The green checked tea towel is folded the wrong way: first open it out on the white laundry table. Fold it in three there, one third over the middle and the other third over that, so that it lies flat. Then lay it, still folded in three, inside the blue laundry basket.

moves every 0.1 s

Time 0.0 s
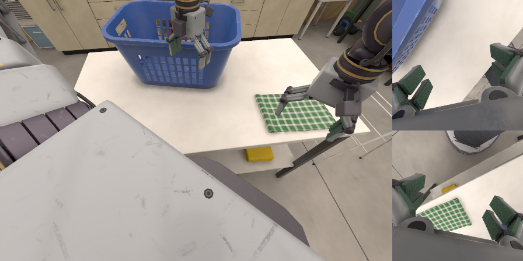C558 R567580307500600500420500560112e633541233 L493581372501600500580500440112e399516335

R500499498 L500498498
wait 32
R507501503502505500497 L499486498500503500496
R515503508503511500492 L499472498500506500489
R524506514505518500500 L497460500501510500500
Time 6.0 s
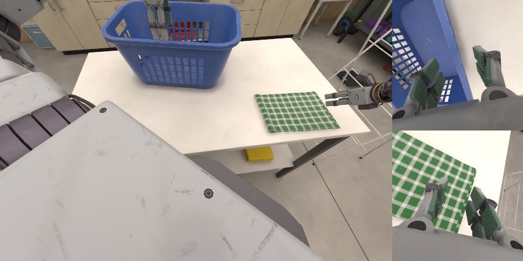C558 R644618365496579562597489520045e632571229 L469566395502598517491517402066e387537331

R510510510505510509500
R505504505503505505500
hold
hold
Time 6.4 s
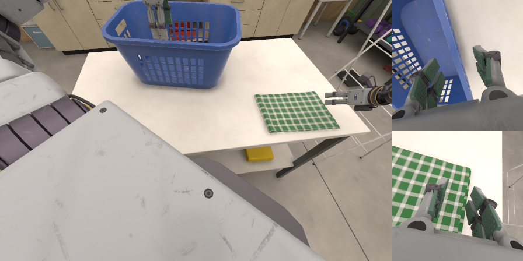C558 R648622369495575566600500508045e630574231 L469566395502598517491517402066e387537331

hold
hold
hold
R499498498 L500497498
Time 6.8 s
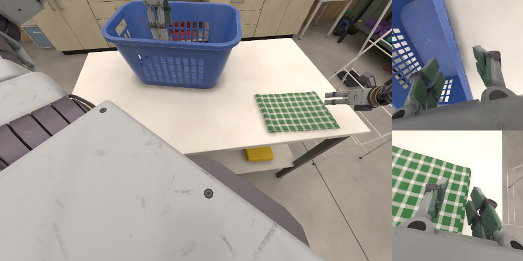C558 R648622369495575566600500508045e630574231 L469566395502598517491517402066e387537331

R499497497 L500496497
hold
R500497498
hold
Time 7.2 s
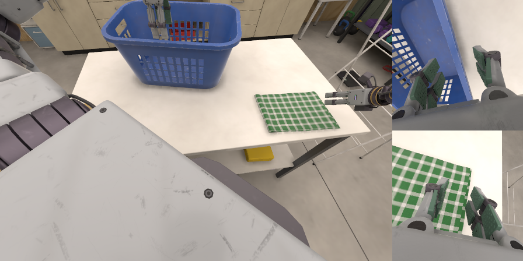C558 R648622369495575566600500508045e631574231 L469566395502598517491517402066e387537331

hold
L499510500500500500497
L499522502500500500492
L500531504
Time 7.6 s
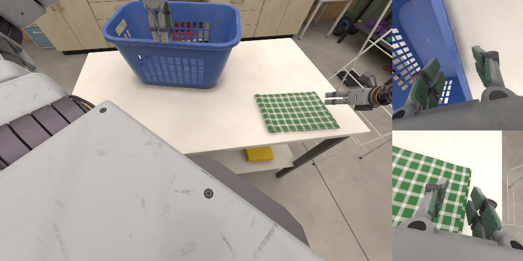C558 R648622369495575566600500508045e631574231 L469570396502599517491517402058e386540331

L500532505500500500487
L500529504
L500523502500500500473
L500514500
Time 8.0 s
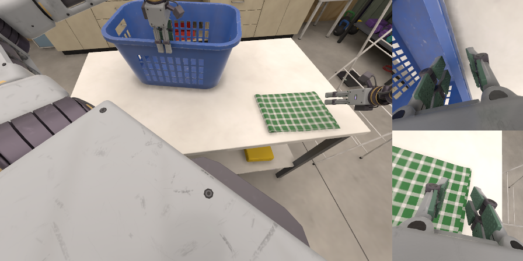C558 R648622369495575566600500508045e631574231 L469583398502599517491517402037e386543331

L500506499
L500501498
hold
hold
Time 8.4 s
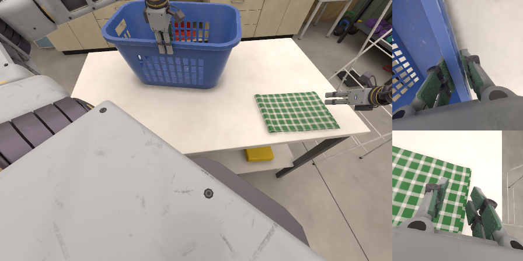C558 R648622369495575566600500508045e631574231 L469585399502599517491517402023e386544331

L499498498500500500494
hold
hold
L499498497500499500500
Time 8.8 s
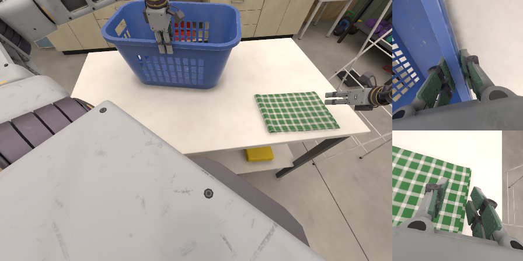C558 R648622369495575566600500508045e631574231 L469585399502599517491517402021e386544331

hold
hold
hold
L491498507500498500500
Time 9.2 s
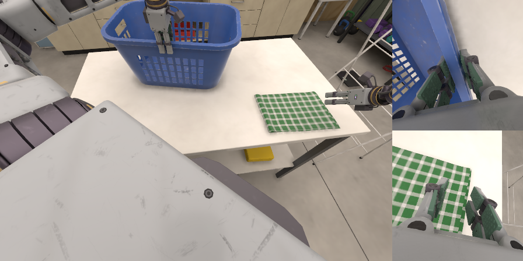C558 R648622369495575566600500508045e631574231 L469585399502598517491517402021e386545331

L483497516500496500500
L477497523500494500500
L475497524500492500500
L474496522500493500500
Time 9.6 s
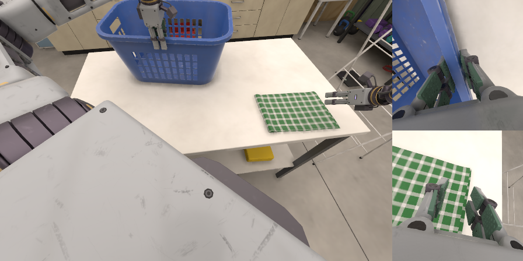C558 R648622369495575566600500508045e631574231 L461585407500598517495517402021e386546331

L472496520500493500500
L470496518500493500500
L468496517501493500500
L468496514501493500500
